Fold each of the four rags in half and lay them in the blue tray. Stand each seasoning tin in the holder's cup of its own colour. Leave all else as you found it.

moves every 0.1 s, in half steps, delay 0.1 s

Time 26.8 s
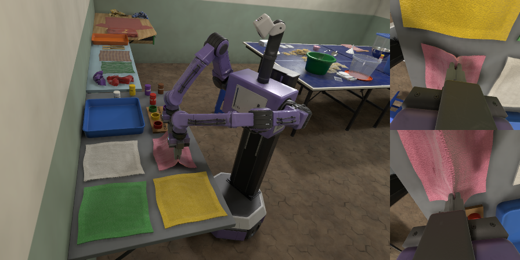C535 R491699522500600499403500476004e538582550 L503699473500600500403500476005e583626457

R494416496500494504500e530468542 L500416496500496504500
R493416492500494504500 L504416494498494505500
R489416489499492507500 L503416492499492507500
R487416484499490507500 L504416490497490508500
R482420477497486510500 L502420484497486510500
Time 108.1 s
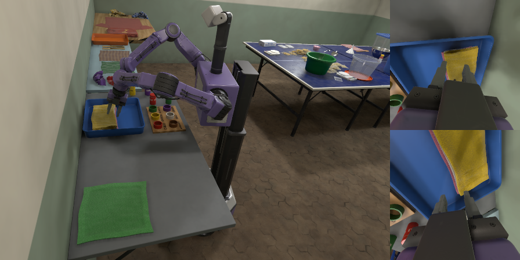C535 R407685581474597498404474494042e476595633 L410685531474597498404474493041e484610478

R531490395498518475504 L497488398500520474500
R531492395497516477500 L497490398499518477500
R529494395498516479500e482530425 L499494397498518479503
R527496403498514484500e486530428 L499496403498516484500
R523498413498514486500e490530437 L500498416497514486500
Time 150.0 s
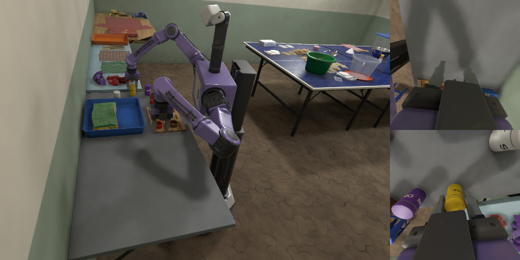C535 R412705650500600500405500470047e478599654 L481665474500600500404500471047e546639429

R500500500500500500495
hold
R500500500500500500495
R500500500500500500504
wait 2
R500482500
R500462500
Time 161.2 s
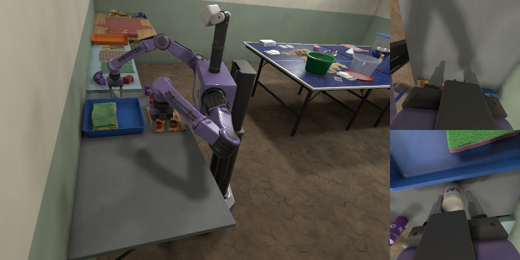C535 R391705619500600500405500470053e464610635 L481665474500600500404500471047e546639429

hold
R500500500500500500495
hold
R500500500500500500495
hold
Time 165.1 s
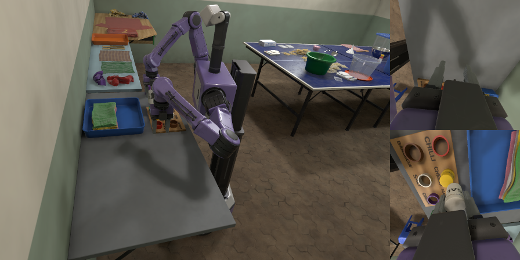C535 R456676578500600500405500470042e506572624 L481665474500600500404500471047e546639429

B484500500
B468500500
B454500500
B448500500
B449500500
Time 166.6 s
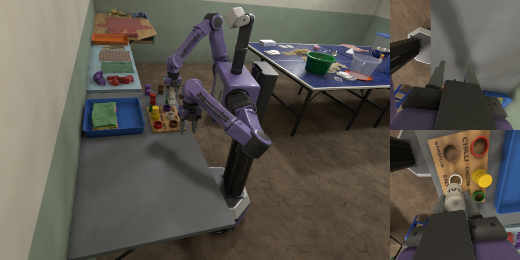C535 R486676581500600500405500470042e536572627 L512665478500600500404500471047e576639433

R497552499
R500566500
R502568499
R503562501
R500548500
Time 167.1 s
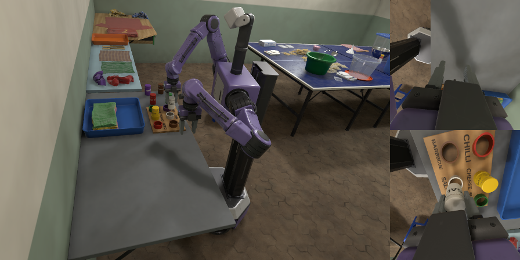C535 R486686581500600500405500470042e531574623 L512665478500600500404500471047e576639433

R500532500
R500518500
hold
hold
hold
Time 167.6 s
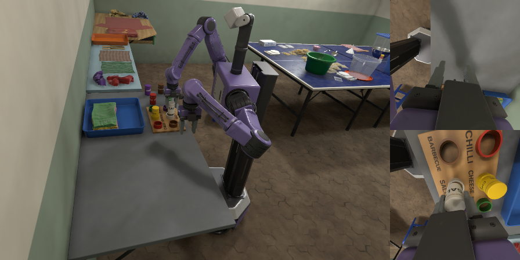C535 R486693581500600500405500470042e527576620 L512665478500600500404500471047e576639433

hold
R494502502
R491504506
R491508506
R495510504
R498512501
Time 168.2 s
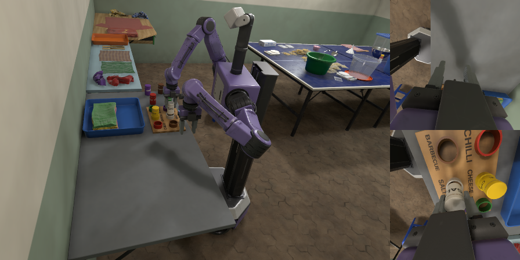C535 R485694582500600500405500470042e526576620 L512665478500600500404500471047e576639433

R500514500
R500514500
R500516500
hold
hold
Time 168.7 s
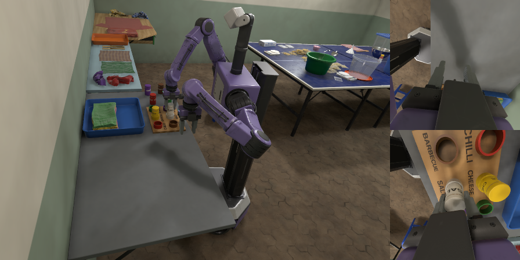C535 R485697582500600500405500470042e525578619 L512665478500600500404500471047e576639433

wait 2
R501506502
R500514500
R500518500
R500516500
R500512500
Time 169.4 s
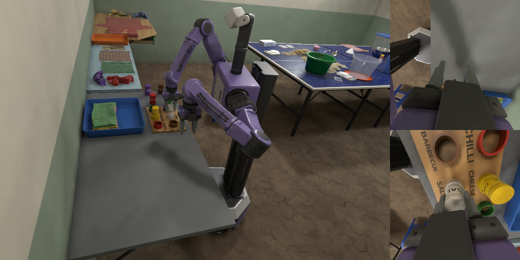C535 R485699582500600500405500470042e523579618 L512665478500600500404500471047e576639433

R500508500
hold
R500502500
hold
hold
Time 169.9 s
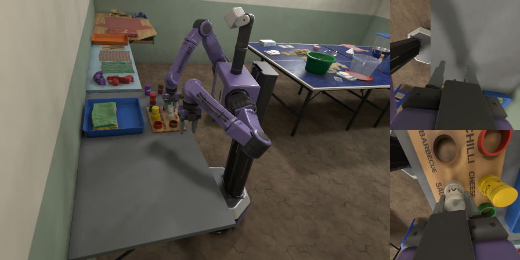C535 R485701582500600500405500470042e522579617 L512665478500600500404500471047e576639433

R501500502500500500510
R501500502500500500505
hold
R500500500
R500500500500500500515
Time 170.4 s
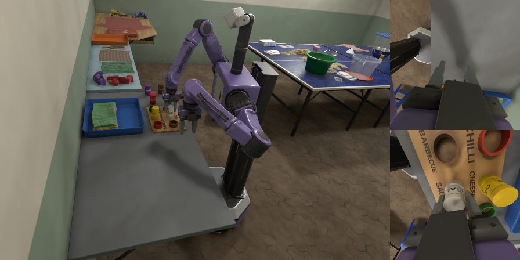C535 R485701582500600500405500470047e522579617 L512665478500600500404500471047e576639433

hold
hold
hold
R500490500
R500474500
R498450501
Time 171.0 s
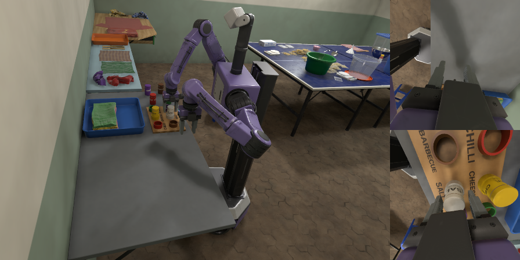C535 R485701582500600500405500470062e522579617 L512665478500600500404500471047e576639433

R498424505
R488416518500502500506
R471424540
R454446562
R441472578
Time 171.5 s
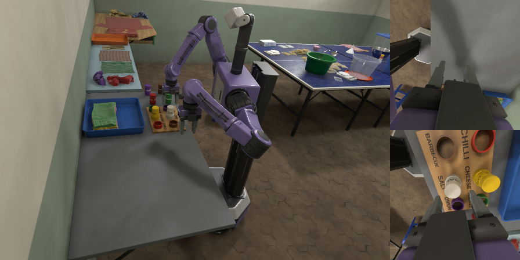C535 R483688584500600500404500471068e529575625 L512665478500600500404500471047e576639433

R435490585
R434500587
R434502587
R435504589
R432506588
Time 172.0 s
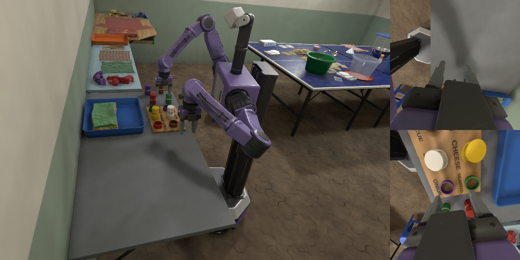C535 R470684601500600500404500471068e526577636 L512665478500600500404500471047e576639433

R432506588
R436508582
R446508574
R457508559
R470506543
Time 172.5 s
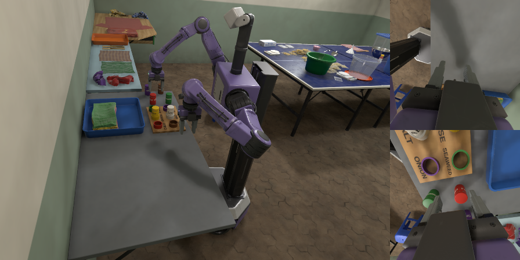C535 R457685618500600500404500471068e520582644 L512665478500600500404500471047e576639433

R478504526
R488502513
hold
hold
hold
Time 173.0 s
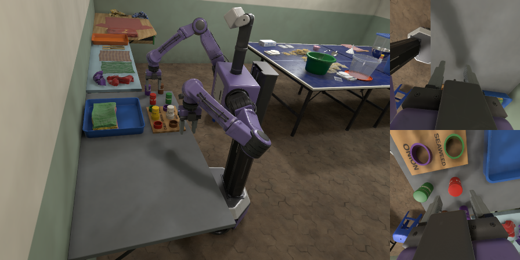C535 R452686623500600500404500471068e518584647 L512665478500600500404500471047e576639433

R500510500
R498522501
R498540501
R498552501
R498562501
R500562500
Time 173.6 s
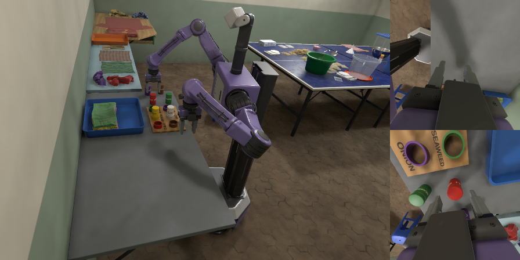C535 R452693624500600500404500471068e515586646 L512665478500600500404500471047e576639433

R500558500
R500550500
R500536500
R500524500
R501514502
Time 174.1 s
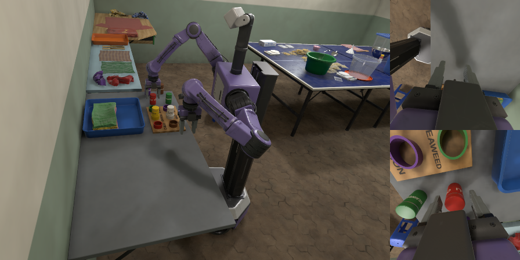C535 R452703624500600500404500471068e510591645 L512665478500600500404500471047e576639433

hold
hold
R500500500500500500495
hold
R500500500500500500495
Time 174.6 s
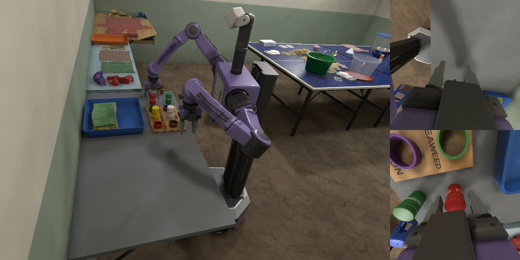C535 R452705624500600500404500471063e509591645 L512665478500600500404500471047e576639433

hold
R500500500500500500495
hold
R500500500500500500495
hold
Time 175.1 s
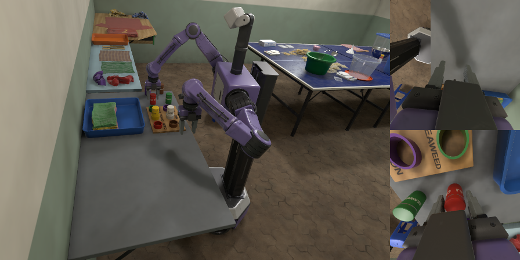C535 R452705624500600500404500471048e509591645 L512665478500600500404500471047e576639433

R500500500500500500495
hold
R500500500500500500495
hold
R500500500500500500495
R500500500500500500504
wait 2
R500480500
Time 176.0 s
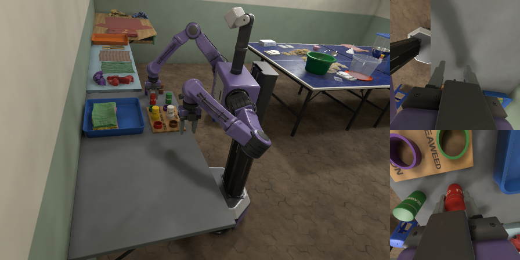C535 R452705624500600500404500471042e509591645 L512665478500600500404500471047e576639433

R500460500
R502428499
R503404497
R505390485
R508392473
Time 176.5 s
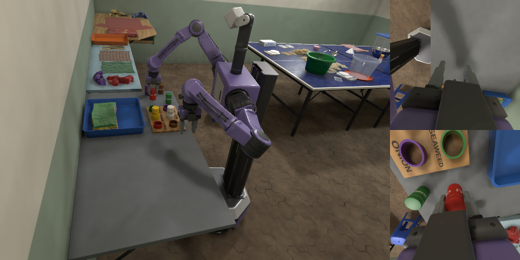C535 R452693623500600500404500471042e514587646 L512665478500600500404500471047e576639433

R512408450
R517430430
R521458409
R525480397
R526494390
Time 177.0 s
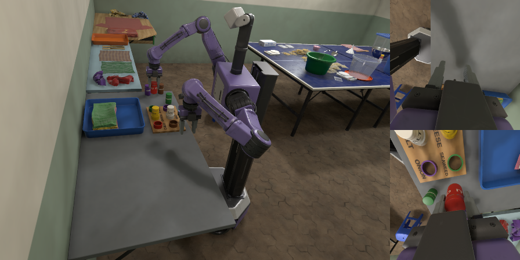C535 R455677611500600500404500471042e521580642 L512665478500600500404500471047e576639433

R527498385
R527500385
R529500385
R529500387
R529500385
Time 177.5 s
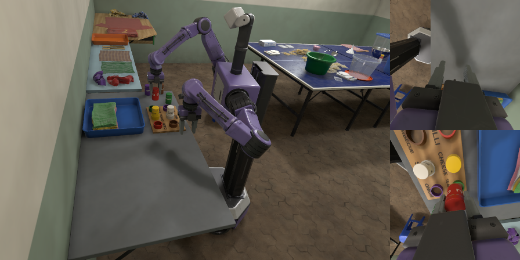C535 R461677588500600501404500471042e521579629 L512665478500600500404500471047e576639433

R527500385
R527500385
R528500387
R526504390
R524530404
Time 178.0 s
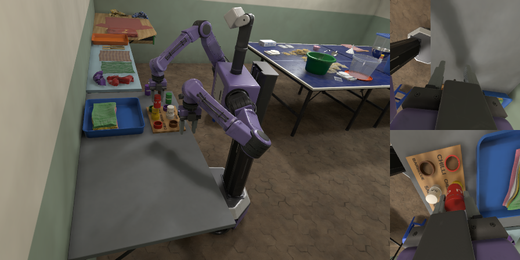C535 R467677565500600501404500471042e521580615 L512665478500600500404500471047e576639433

R520556423
R512576450e470536463
R507576474
R503562490
R501544497
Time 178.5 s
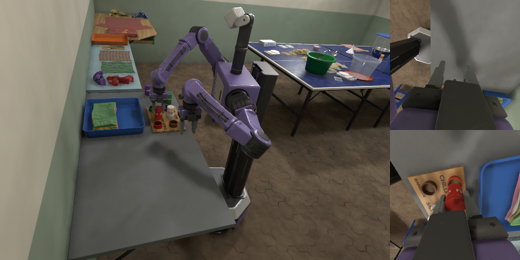C535 R470689552500600500404500471042e517587604 L512665478500600500404500471047e576639433

R500526500
hold
hold
hold
hold
R500502500
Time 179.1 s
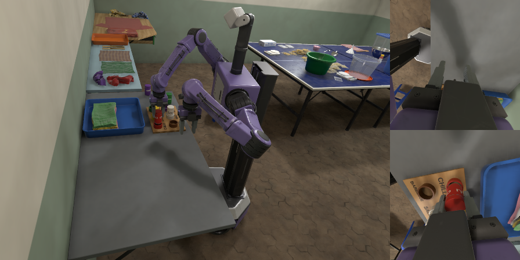C535 R470693552500600500404500471042e515589603 L512665478500600500404500471047e576639433

R500504500
R500508500
R500510500
R500512500
R500514500
R500514500
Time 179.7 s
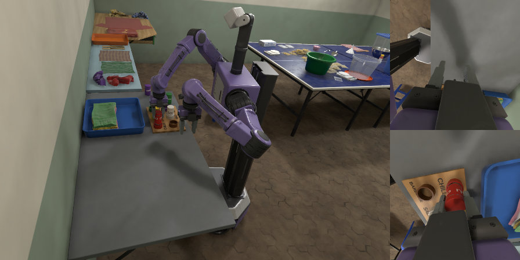C535 R470695552500600500404500471042e514590602 L512665478500600500404500471047e576639433

R500514500
R500510500
R501506502
hold
hold
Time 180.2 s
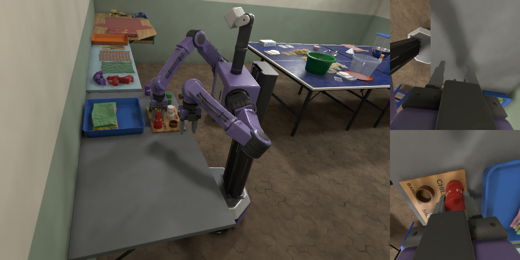C535 R470698552500600500404500471042e514591601 L512665478500600500404500471047e576639433

hold
R500506500
R500512500e489508505
R500518500e484512509
R500516500e483512511
R500512500
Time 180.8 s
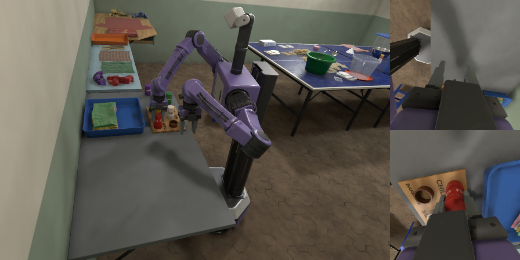C535 R470699552500600500404500471042e512592602 L512665478500600500404500471047e576639433

R500508500
hold
hold
hold
R500502500500500500510
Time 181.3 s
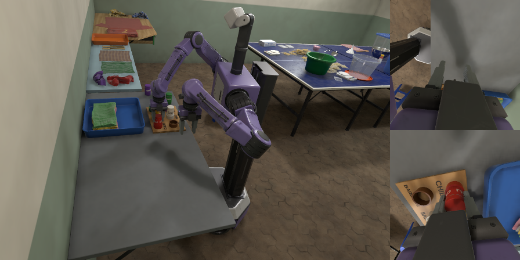C535 R470701552500600500404500471042e511593602 L512665478500600500404500471047e576639433

R500500500500500500505
hold
hold
R502498499500500500515
hold
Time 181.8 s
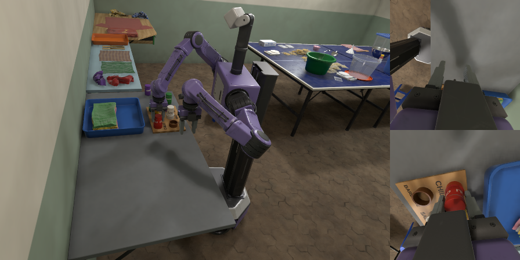C535 R470701552500600500404500471047e511593602 L512665478500600500404500471047e576639433

hold
hold
R500490500
R501470502
R499442507500500500503
R500414515
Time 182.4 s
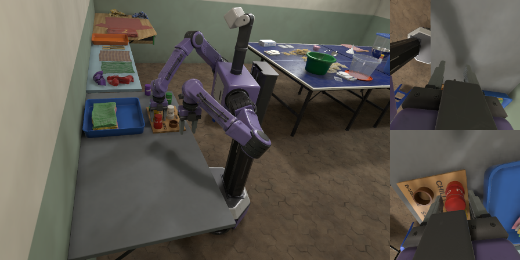C535 R470700552500600500404500471062e511592603 L512665478500600500404500471047e576639433

R498410538500500500504
R496428571
R493456600
R492480618
R492492624
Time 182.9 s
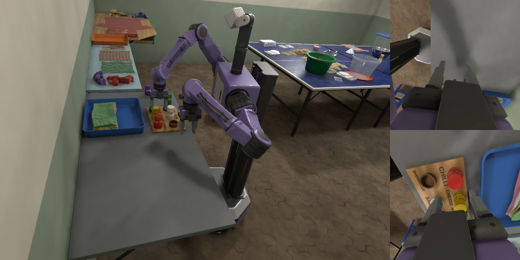C535 R469685561499600500404499471067e516584613 L512665478500600500404500471047e576639433

R493498626
R493500626
R492502629
R492502629
R492502629
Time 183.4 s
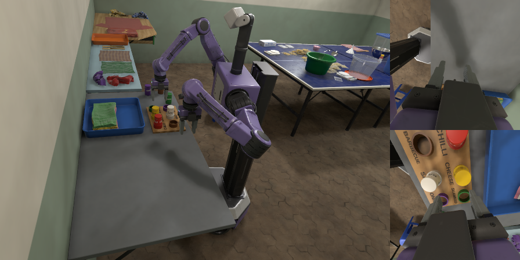C535 R467684586500600500404500471067e520580631 L512665478500600500404500471047e576639433

R491502627
R491502627
R492504629
R492504629
R494504628
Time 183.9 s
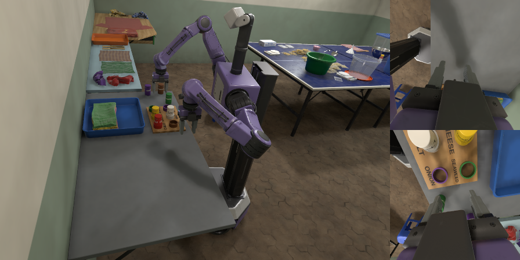C535 R465684612500600500404500471067e524580648 L512665478500600500404500471047e576639433

R493504626
R491504627
R491504627
R492504629
R492504629
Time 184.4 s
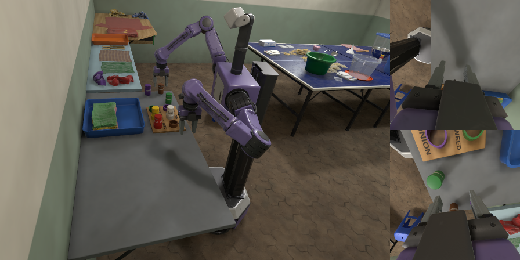C535 R463685638500600500404500471067e529584662 L512665478500600500404500471047e576639433

R491506622
R492506607
R493504585
R495502562
R499500539
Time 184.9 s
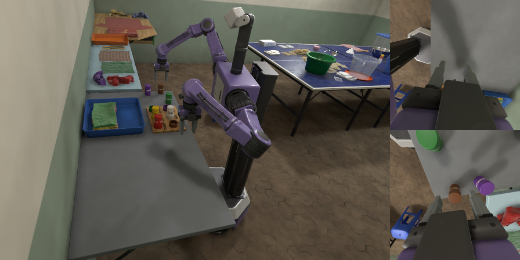C535 R461686662500600500404500471067e533589672 L512665478500600500404500471047e576639433

R499500520
hold
hold
R500500500
hold
R500502500
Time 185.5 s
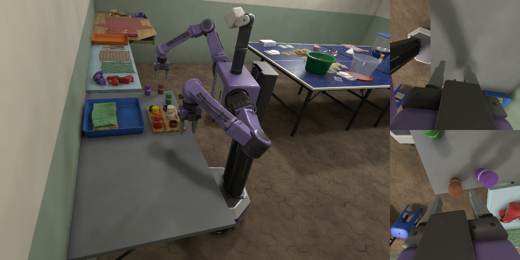C535 R461686667500600500404500471067e534590673 L512665478500600500404500471047e576639433

R500510500
R500522500
R500538500e487518512
R501552502e481522512
R501562502
R501564502
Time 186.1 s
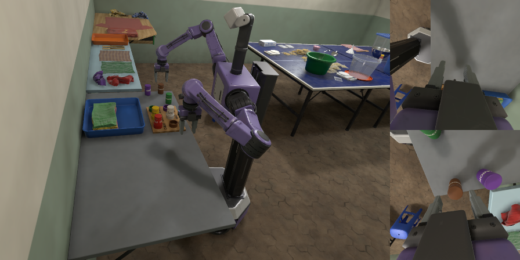C535 R461692667500600500404500471067e532592674 L512665478500600500404500471047e576639433

R500558500
R500548500
R500536500
R500526500
hold
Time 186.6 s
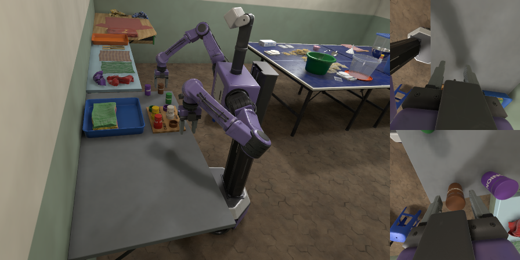C535 R461703667500600500404500471067e527596675 L512665478500600500404500471047e576639433

hold
hold
R500500500500500500495
hold
hold
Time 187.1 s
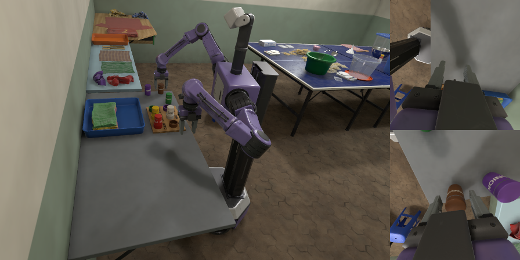C535 R461705667500600500404500471066e526597675 L512665478500600500404500471047e576639433

R500500500500500500495
hold
R500500500500500500495
hold
R500500500500500500495
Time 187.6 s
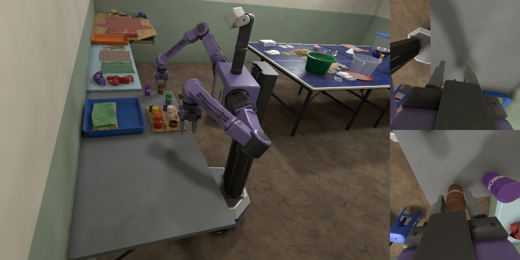C535 R461705667500600500404500471052e526597675 L512665478500600500404500471047e576639433

hold
R500500500500500500495
hold
R500500500500500500495
hold
